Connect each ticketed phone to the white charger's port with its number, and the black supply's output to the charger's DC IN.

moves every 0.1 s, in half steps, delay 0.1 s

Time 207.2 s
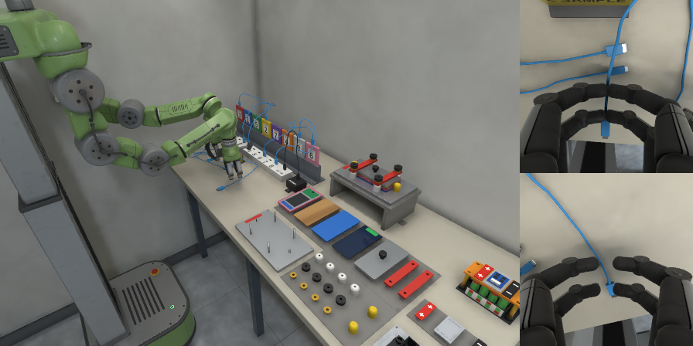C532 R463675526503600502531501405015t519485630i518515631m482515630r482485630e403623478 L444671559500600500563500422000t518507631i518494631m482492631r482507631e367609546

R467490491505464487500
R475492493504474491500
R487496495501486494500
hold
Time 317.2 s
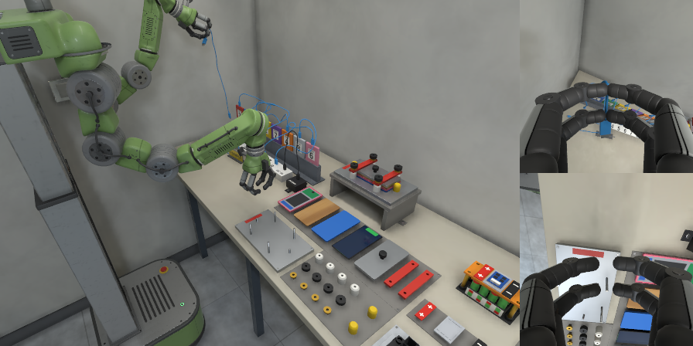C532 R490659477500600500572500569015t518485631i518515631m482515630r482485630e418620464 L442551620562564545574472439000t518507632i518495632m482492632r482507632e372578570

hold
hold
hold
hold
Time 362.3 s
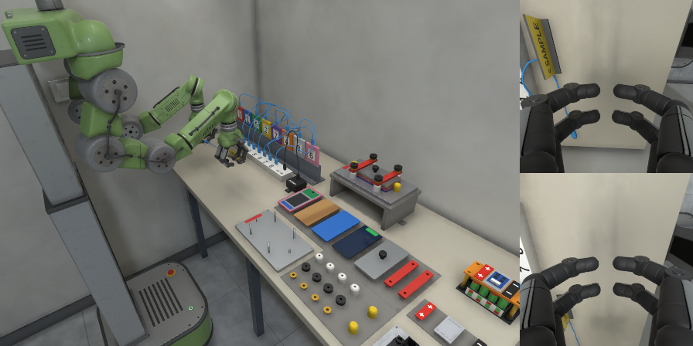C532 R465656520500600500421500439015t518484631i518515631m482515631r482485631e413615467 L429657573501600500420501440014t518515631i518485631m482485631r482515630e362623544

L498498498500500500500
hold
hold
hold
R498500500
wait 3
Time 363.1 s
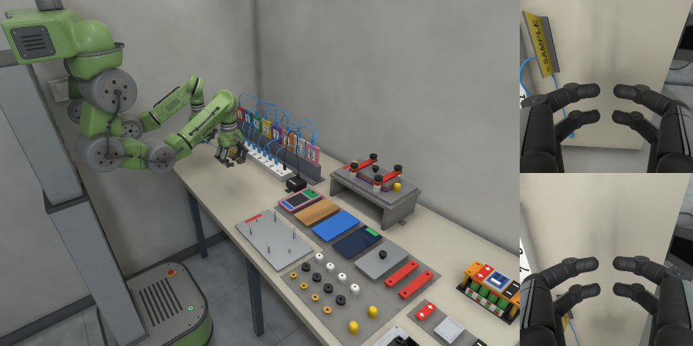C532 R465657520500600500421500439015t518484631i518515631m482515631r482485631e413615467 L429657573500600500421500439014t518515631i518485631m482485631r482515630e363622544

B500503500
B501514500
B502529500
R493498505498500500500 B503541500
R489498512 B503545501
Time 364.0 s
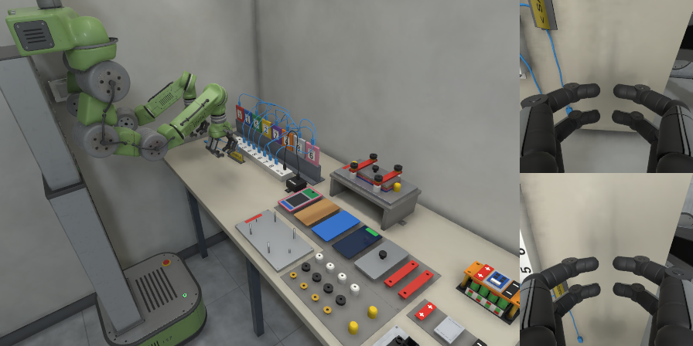C532 R453656540501600499421500439015t518484631i518515631m482515631r482485631e402615486 L416657593501600499421500439014t518515631i518485631m482485631r482515630e352622562

hold
hold
hold
hold
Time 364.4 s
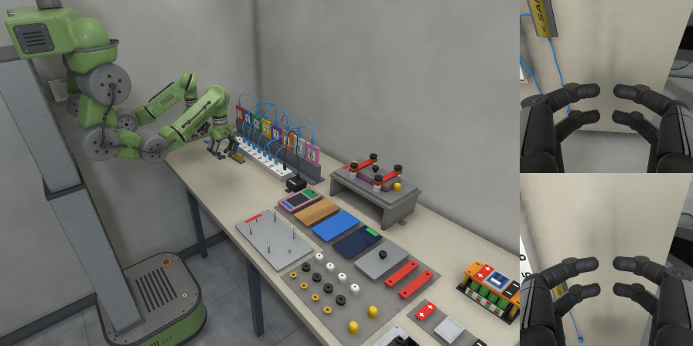C532 R456657536500600501421500439015t518484631i518515631m482515631r482485631e402615485 L419657589500600501420500439014t518515631i518485631m482485631r482515630e352622562

hold
hold
hold
hold
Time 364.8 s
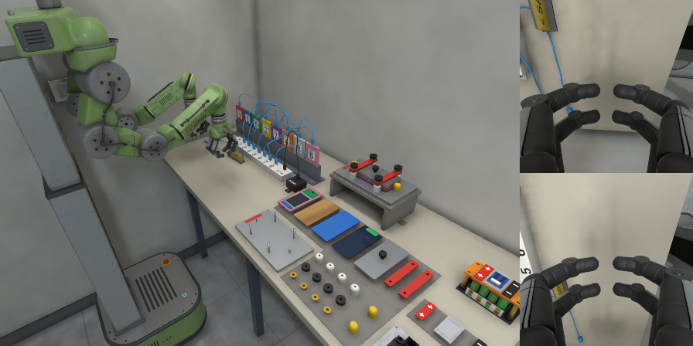C532 R454657539500600500421500439015t518484631i518515631m482515631r482485631e402615486 L418657592500600500421500439014t518515631i518485631m482485631r482515630e352622562

R505500487500514500500 L508500510
R508500479500532500500 L518504530e525494517
R516500462500556500500 L534508556e539484528
R525502448500578500500e497504483 L546512575500502500500e553478539
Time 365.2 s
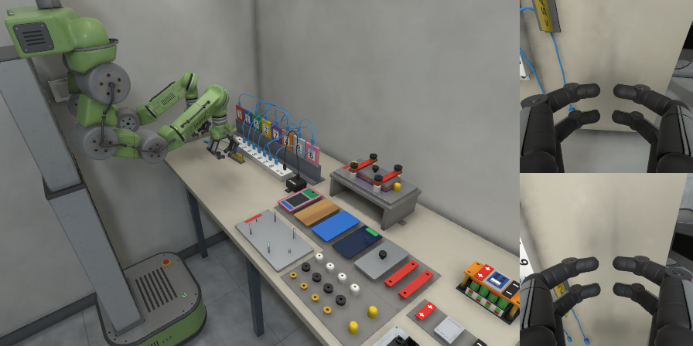C532 R456657536500600500415500447015t518484631i518515631m482515631r482485631e402616485 L420657593500600500421500439014t518515631i518485631m482485631r482515630e354622563

R531502435500592500500e498504481 L558514589e563476551
R534502431500598500500e498502481 L562516596e540484533
R533502429500600500500 L562522596
R532500431498602500500e501500486 L557530591500502498500e542484537
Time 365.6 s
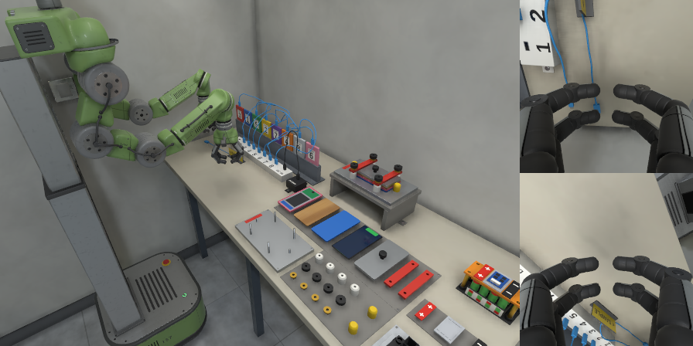C532 R462657524500600500400500505015t518484631i518515631m482515631r482485631e401617481 L431661610499600500420499440014t518515631i518485631m482485631r482515630e366617573

R530502431498600500500 L548544575
R532502431498600500500 L535556558
R532502431500600500500e510502490 L523550539
R532502431500600500500e510494490 L512540521
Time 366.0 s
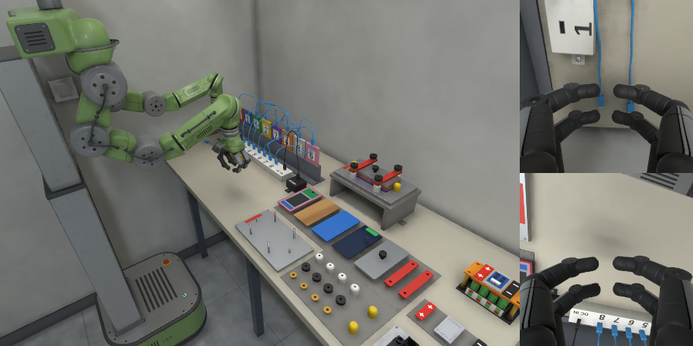C532 R469658510500600500428500570015t518484631i518515631m482515631r482485631e402618478 L441669626499600499419499441014t518515631i518485631m482485631r482515630e378613584

R530500431500600500500 L505522507
R531502429498602500500
R532502431498600500500e520502492
R532502431498600500500e522498490
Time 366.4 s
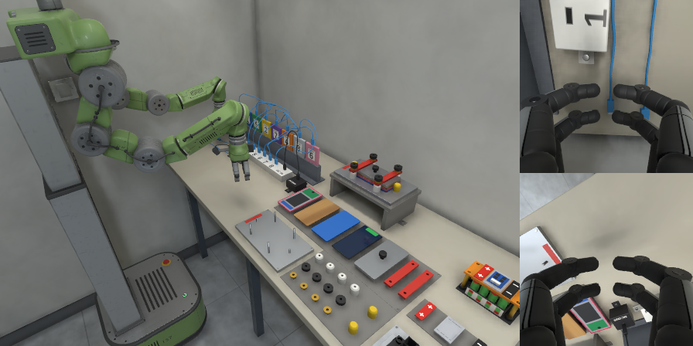C532 R475658495500600501492499600015t518484631i518515631m482515631r482485631e404619476 L443675629500600500420500441014t518515631i518485631m482485631r482515630e379613585

R531500435500596500500
R528502440500590500500e524504491
R522500453498568498500e518498491
R513500468498546500500
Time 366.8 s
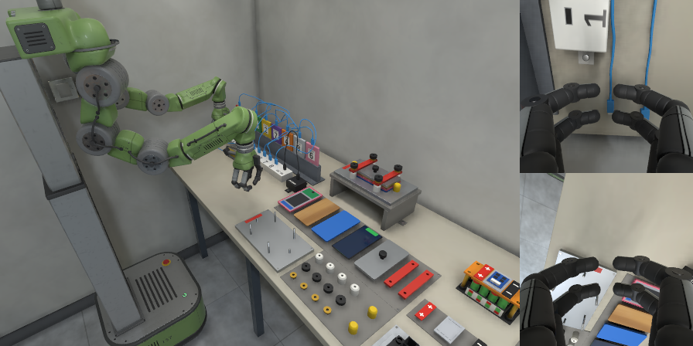C532 R482659482499600501556500583015t518484631i518515631m482515631r482485631e409619474 L443675629500600500419500441014t518515631i518485631m482485631r482515630e379613585

R503498484498524500500
R499498494
hold
hold
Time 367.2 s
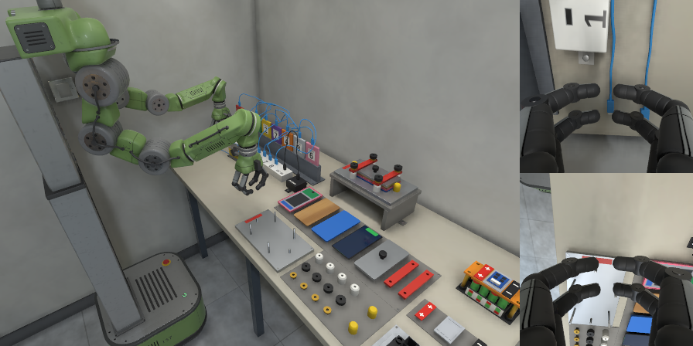C532 R484659478500600500573500568015t518484631i518515631m482515631r482485631e410619473 L443675629500600500419500441014t518515631i518485631m482485631r482515630e379613585

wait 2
R498498502 L498498502
L495498503
R498498502
hold
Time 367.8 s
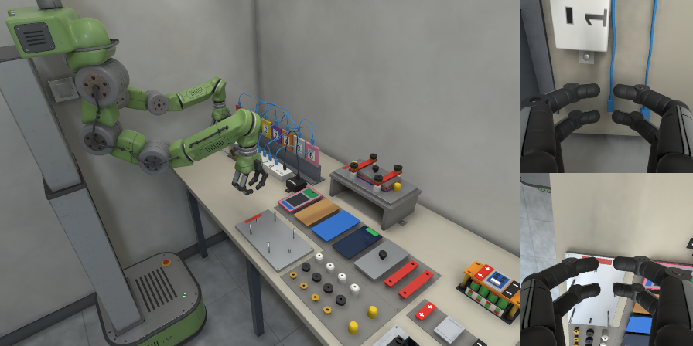C532 R484659478500600500573501569015t518484631i518515631m482515631r482485631e410619473 L443675629500600500419500441014t518515631i518485631m482485631r482515630e379613585

hold
hold
L496508497
L495518495500498500500
L493532493500496500500
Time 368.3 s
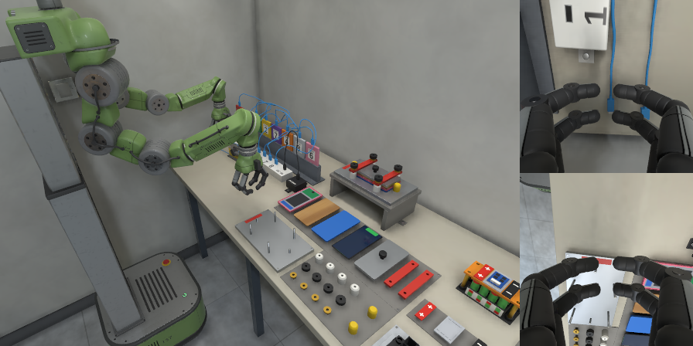C532 R484659478500600500573501569015t518484631i518515631m482515631r482485631e410619473 L443676629500600500419500441014t518515631i518485631m482485631r482515630e379613585

L491538492500494500500
L493540494
L495534497
L498524500
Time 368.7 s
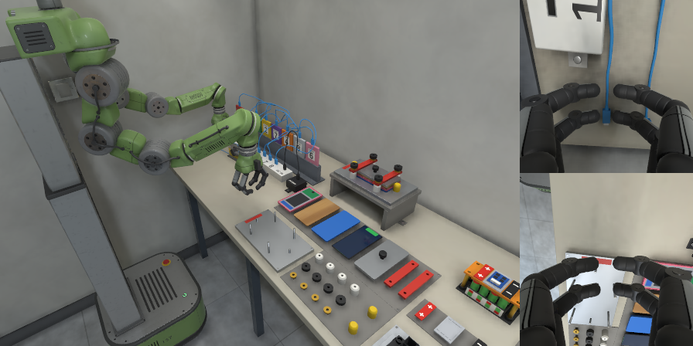C532 R484659478500600500573501569015t518484631i518515631m482515631r482485631e410619473 L442683628500600500421500438014t518515631i518485631m482485631r482515630e378615585

L496518499
L498506500
hold
hold
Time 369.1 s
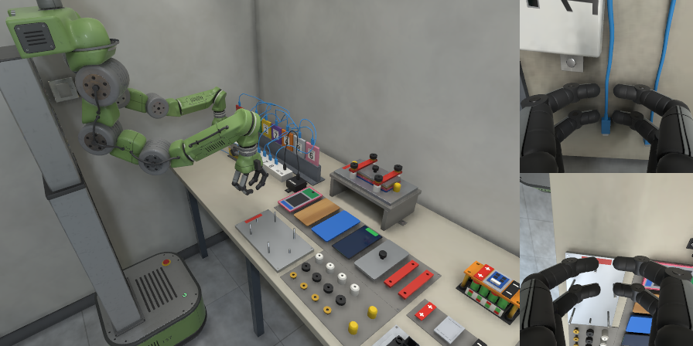C532 R484659478500600500573501569015t518484631i518515631m482515631r482485631e410619473 L442687628500600500421500438014t518515631i518485631m482485631r482515630e378616585

hold
Rt500498500i500502500m500502500r500498500 Lt500498500i500503500m500503500r500497500
Rt500492500i500508500m500508500r500492500 Lt500495500i500505500m500505500r500495500
Rt500487501i500513500m500513500r500487500 Li500505500m500505500
Rt500487502i500513500m500513500r500487500 Lt500496500i500505500m500505500r500495500
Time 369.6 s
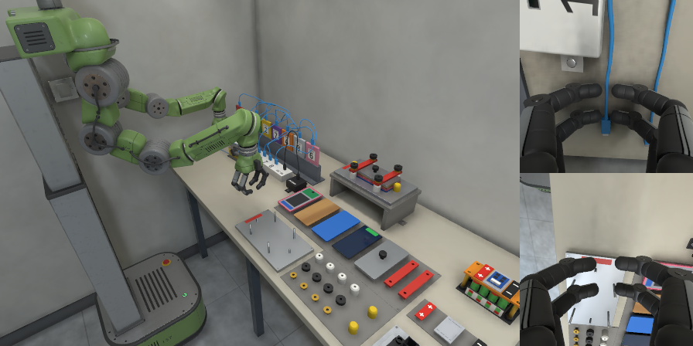C532 R484659478500600500573501569024t518480631i518519631m482520631r482480631e410619473 L442687628500600500421500438008t518512631i518488631m482488631r482512631e378616585

Rt500492501 Lt500497500i500505500m500505500r500495500
Lt500497500i500505500m500505500r500495500
Lt500496500i500505500m500505500r500495500
Rt500500499 Lt500495500i500506500m500500499r500500499
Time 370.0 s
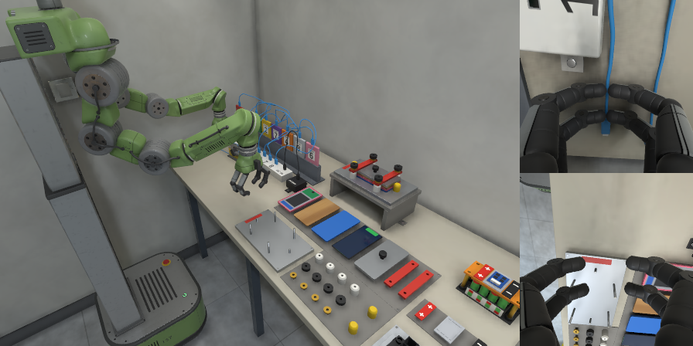C532 R484659478500600500573501569045t518469632i518530631m482530631r482470631e410619473 L442687628500600500421500438000t518509631i518492631m482492631r482508631e378616585

Lt500495499i500506499m500500499r500500499
Lt500498498i500504497m500504498r500496498
Lt500495496i500509494m500509496r500491496
Lt500492493i500513490m500514492r500487492
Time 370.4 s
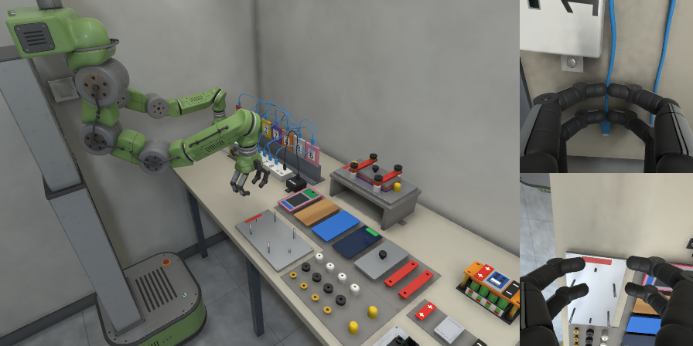C532 R484659478500600500573501569045t518469631i518530631m482531631r482469631e410619473 L442687628500600500421500438000t518508632i518493632m482492631r482508631e378616585

Lt500490493i500515490m500515491r500485491
Lt500491494
hold
hold
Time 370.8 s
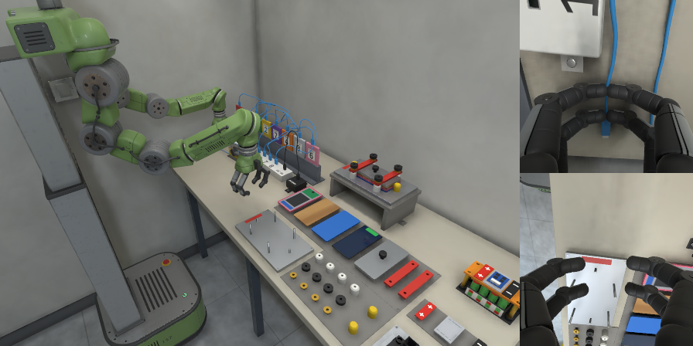C532 R484659478500600500573501569045t518469631i518530631m482531631r482469631e410619473 L442687628500600500421500438000t518506630i518495631m482493631r482507631e378616585

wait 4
L498494500
Re502498500 L498484500e500506500
L498470500
L494448499
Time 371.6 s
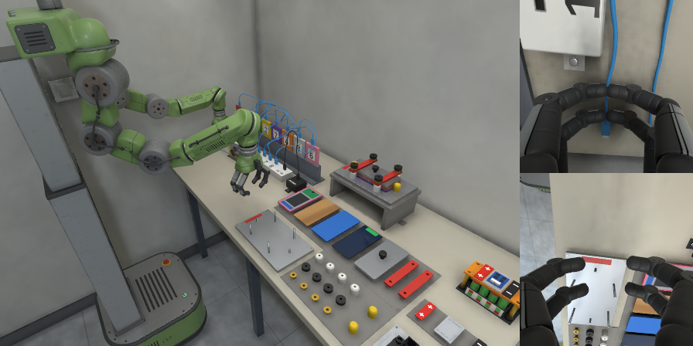C532 R484659478499600500573501569045t518469631i518530631m482531631r482469631e410618473 L442685628500600500421500438000t518506630i518495631m482493632r482507632e378617584

L492424498
L484402497
L475386495
L467376493
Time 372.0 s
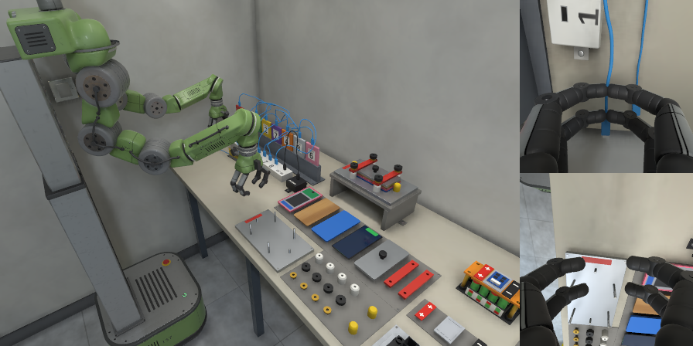C532 R484659478500600500573501569045t518469631i518530631m482531631r482469631e410618473 L440669628501600500421501438000t518506630i518495631m482493632r482507632e377616584

L461370492
L459370492502498498500
L458368494505500495500
L461368492513508488500
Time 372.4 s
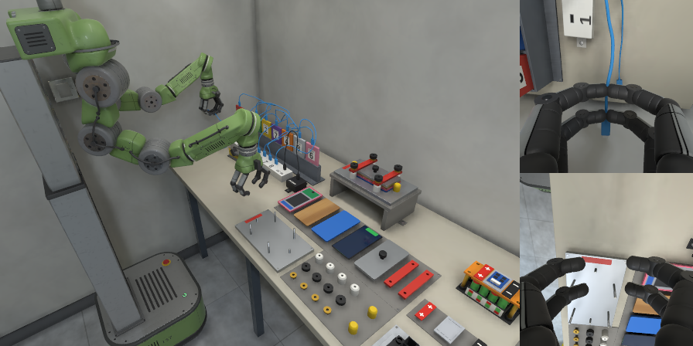C532 R484659478500600500573501569045t518469631i518530631m482531631r482469631e410618473 L432643626503600502422503438000t518506630i518495631m482493632r482507632e373608583

L465370493520520480500
L473370493529542477500
L483370494537562479500e459460469
L494370501546578483500e473470480
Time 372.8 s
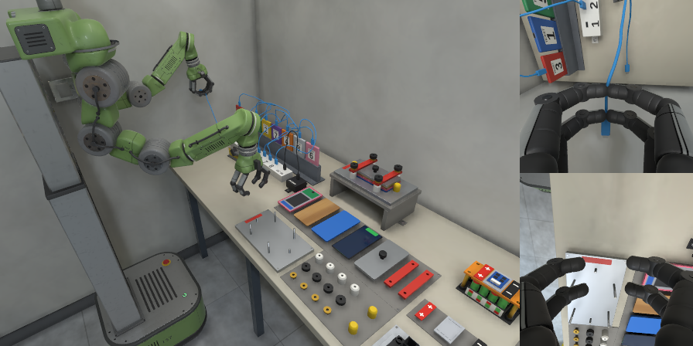C532 R484659478500600500573501569045t518469631i518530631m482531631r482469631e410618473 L427616625519597516413524458000t518506630i518495631m482493632r482507632e365600578

L503374505551582488500e493480496
Re502504500 L514378513554582497500e516484511
L526374522555580501500e528468522
L533376527558578508500e533456527
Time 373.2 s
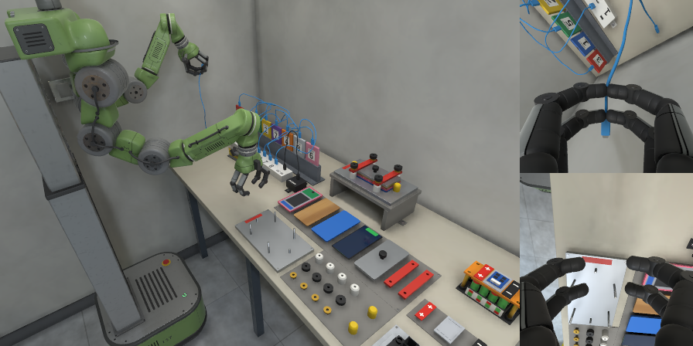C532 R484659478500600500573500569045t518469631i518530631m482531631r482469631e410618473 L429590627540586532409534522000t518506630i518495631m482493632r482507632e363595576

L534378525559574510500e535454528
L533392509557568509500e535464519
L533412486551560508500e527476507
R496498499 L533446449540552504500e515494485
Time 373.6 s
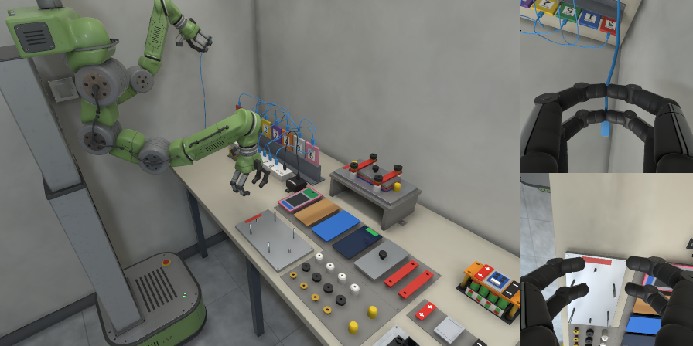C532 R484659478500600500573501569045t518469631i518530631m482531631r482469631e410618473 L437567631553574540432509573000t518506630i518495631m482493632r482507632e369586581

L529472418531546500500
L519492396523540497500
L513498384521540496500
L511502386519538498500
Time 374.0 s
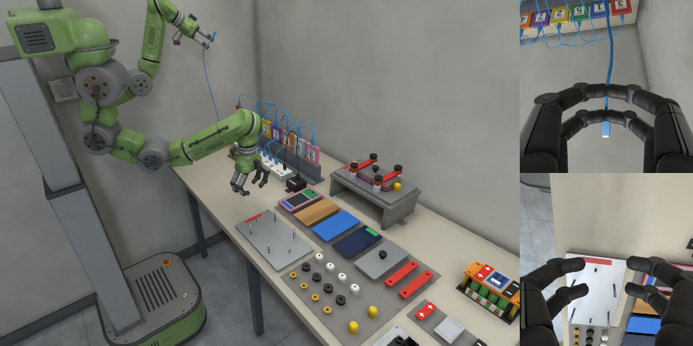C532 R484659478500600500573501569045t518469631i518530631m482531631r482469631e410618473 L443561614566566537458491591000t518506630i518495631m482493632r482507632e371587575

L514504391516538499500
L519504396514538501500
L524504401514538503500
L528502404513538505500
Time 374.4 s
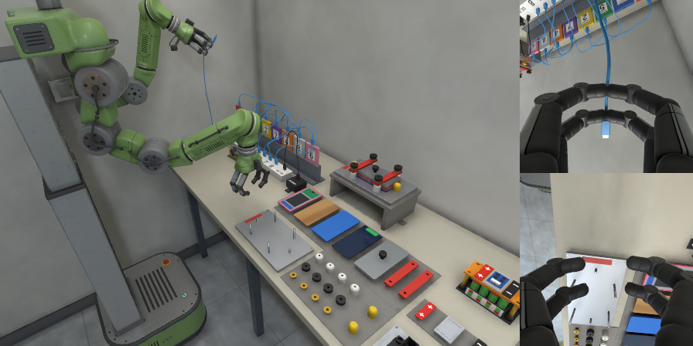C532 R484659478500600500573501569045t518469631i518530631m482531631r482469631e410618473 L447562591574562526484479596000t518506630i518495631m482493632r482507632e369593566

Re500498500 L529500406513538507500e531502476
L533500407515538509500
L537500409515536509500
L540500412514536511500
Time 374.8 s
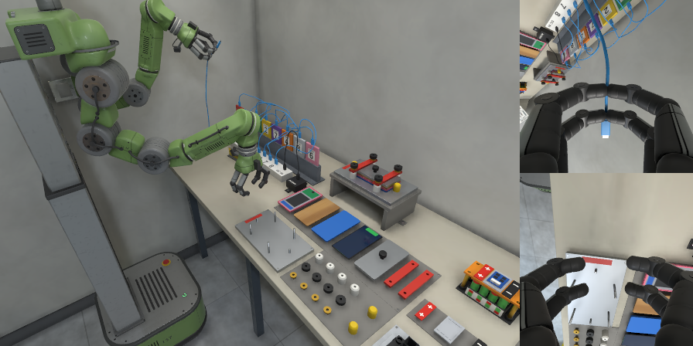C532 R484659478500600500573501569045t518469631i518530631m482531631r482469631e410618473 L454563572576564512511469594000t518506630i518495631m482493632r482507632e373593560

L542500411516538513500
L542498411515538515500
L544498413515538515500
L544498413517538516500
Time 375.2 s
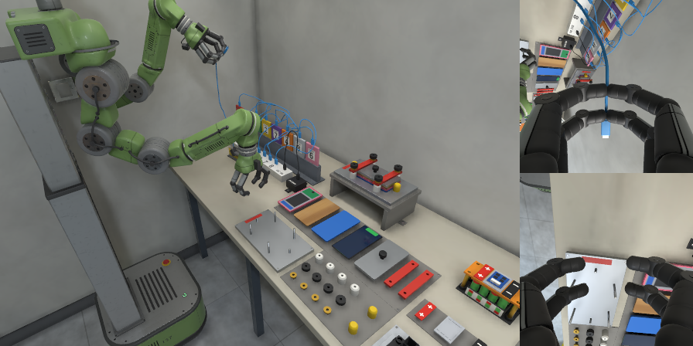C532 R484659478500600500573501569045t518469631i518530631m482531631r482469631e410618473 L463563553571571501538461584000t518506630i518495631m482493632r482507632e379586554

L544500413517538516500
L544500413517538516500
L544500411518540514500e537444467
Re504508501 L544498411518540510500e536446464
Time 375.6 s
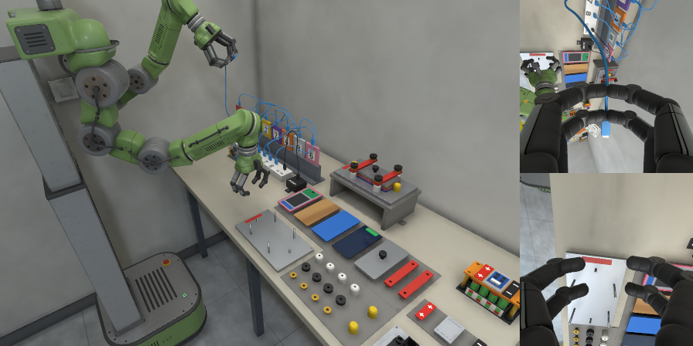C532 R484659478500600500573501569045t518469631i518530631m482531631r482469631e410618473 L473564534560579493563458565000t518506630i518495631m482493632r482507632e386576547

L544500413517538507500
L538514422513532507500
L533522435509524508500
L521548457503508515500
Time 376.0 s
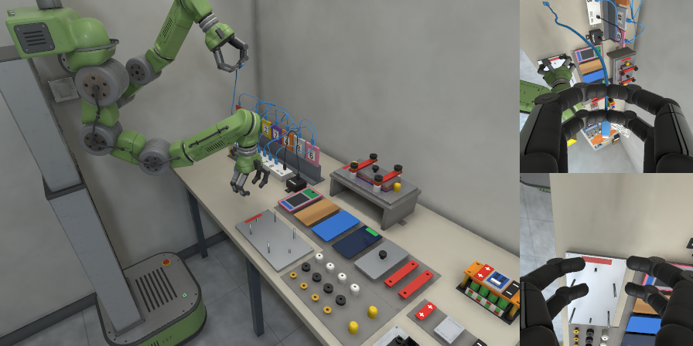C532 R484659478500600500573500569045t518469631i518530631m482531631r482469631e410619473 L482565517552584488580457542000t518506630i518495631m482493632r482507632e393566539

L510566480500492522500
L500582498498482530500
L494582509498480530500
L476572526501482525500
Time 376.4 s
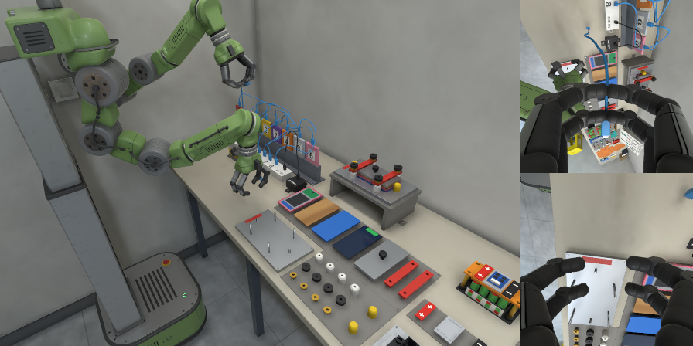C532 R484659478500600500573500569045t518469631i518530631m482531631r482469631e410619473 L484580513537592490584471546000t518506630i518495631m482493632r482507632e398564535

L456556544503488517500
L436538565503496507500
L423530578505502497500
L416528583504508489500
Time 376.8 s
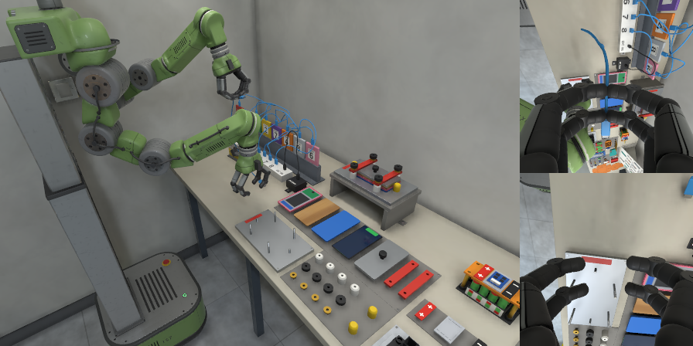C532 R484659478499600500573501569045t518469631i518530631m482531631r482469631e410619473 L475591522529596494583478551000t518506630i518495631m482493632r482507632e394570539

L416528583506510483500
L418530581509512484500
L421532580513512486500
R500500502 L421538580514512491500
